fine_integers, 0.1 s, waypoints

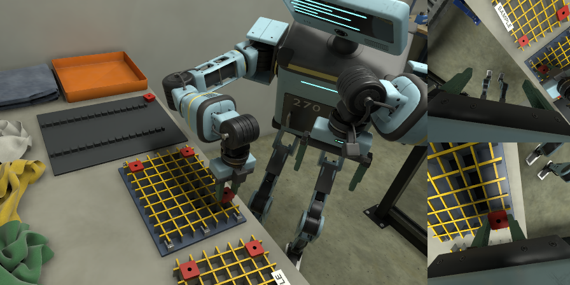R 537 -154 81, -1 -2 -100, -82 57 0, 37. L 540 59 257, 0 0 -100, 0 -100 0, 110. Base. Camera 1146 19 730, -74 -28 -61, -42 90 10
53655,-15356,8087,14415,-27674,216,3729,54012,5946,25663,-31415,-4,6,11000,0,0,0

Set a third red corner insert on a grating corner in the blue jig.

54197,-14649,7788,14559,-27725,151,2734,53976,5902,25670,-31416,-3,2,11000,24,-22,-1
